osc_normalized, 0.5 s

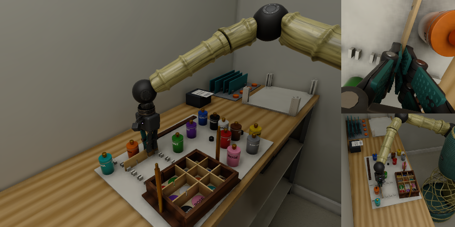R 784 140 914, 0 1 -100, 99 11 1, 3. Base. Camera 187 482 1390, 71 -54 -44, -63 -78 -6

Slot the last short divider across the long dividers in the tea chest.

[0.012, -0.095, 0.003, 0.000, 0.000, 0.000, 1.00, 0.000, 0.000, 0.000]
